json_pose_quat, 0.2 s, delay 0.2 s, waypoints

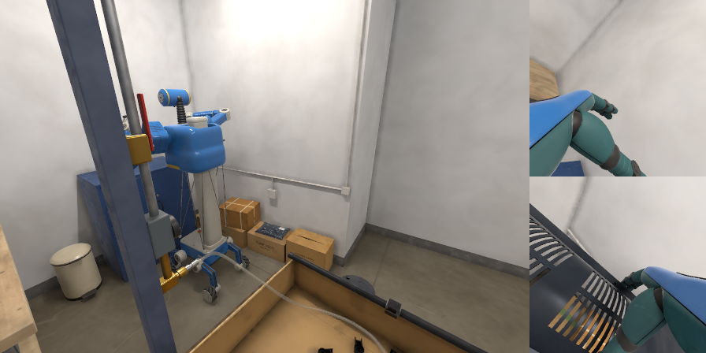R 391 -404 208, -5 13 -99, 12 -98 -14, 96, tips 15 -23 117, 21 112 121, 4 114 121. L 619 253 395, 95 -30 -3, -30 -95 -8, 96, tips 15 12 123, 21 -106 124, 4 -106 125. Base. Camera -1335 1041 552, 52 -79 -33, -84 -54 -3
{"right": {"position": [0.391, -0.404, 0.208], "rotation": [0.068, -0.996, -0.060, 0.021], "gripper": 0.096, "thumb": [0.015, -0.023, 0.117], "index": [0.021, 0.112, 0.121], "middle": [0.004, 0.114, 0.121]}, "left": {"position": [0.619, 0.253, 0.395], "rotation": [0.076, 0.704, -0.136, 0.693], "gripper": 0.096, "thumb": [0.015, 0.012, 0.123], "index": [0.021, -0.106, 0.124], "middle": [0.004, -0.106, 0.125]}, "base": [0.000, 0.000, 0.000]}

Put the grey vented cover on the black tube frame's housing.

{"right": {"position": [0.390, -0.404, 0.210], "rotation": [0.067, -0.995, -0.065, 0.021], "thumb": [0.014, 0.000, 0.123], "index": [0.020, 0.094, 0.126], "middle": [0.004, 0.102, 0.124]}, "left": {"position": [0.617, 0.254, 0.395], "rotation": [0.077, 0.703, -0.136, 0.694]}, "base": [-0.016, 0.030, 0.202]}
